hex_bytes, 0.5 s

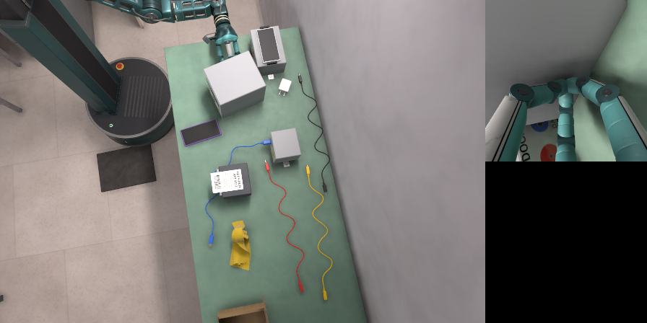R -47 1200 637, 20 55 -81, -13 83 54, 0, tips 0 -4 150, 6 3 151, -6 3 152. Base. Camera 1253, 0 98 19, 100 0 0

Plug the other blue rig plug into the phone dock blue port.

8058138067EE7FE8039348008008008008008008008008008038007F8
